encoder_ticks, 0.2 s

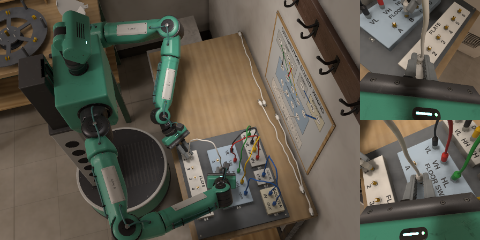R joints 84 86 -98 99 137 -59 -81, 515 -430 56, 19 73 -66, 97 -26 -1, 14. L joints 100 -16 -111 103 38 -49 89, 400 -325 60, 38 -65 -66, -86 -50 0, 14. Torso joints 606. Base. Camera 339 -1004 1542, 4 50 -87, 97 -22 -9
3001,3021,934,3179,3606,1374,1128,14,3189,1870,784,3221,2482,1495,3063,14,606,0,0,2048

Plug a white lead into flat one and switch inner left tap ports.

2995,3018,932,3176,3608,1379,1122,0,3182,1869,780,3218,2476,1495,3064,0,606,0,0,2048
